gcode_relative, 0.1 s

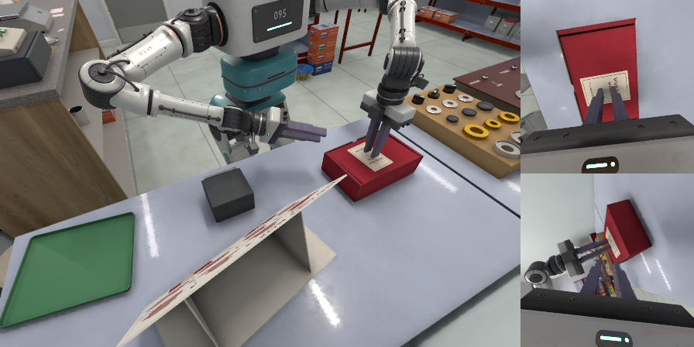R 435 -93 147, 57 78 -27, -49 6 -87, 28. L 550 21 98, 4 -1 -100, 98 -19 4, 18. Base. Camera 792 -577 603, -55 41 -73, 62 78 -3

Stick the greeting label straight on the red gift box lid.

T1 G91 G1 X-0.1 Y-1.0 Z-0.6 A-0.1 B0.1 C0.5 S59.6
T2 G91 G1 X-10.3 Y2.2 Z-3.1
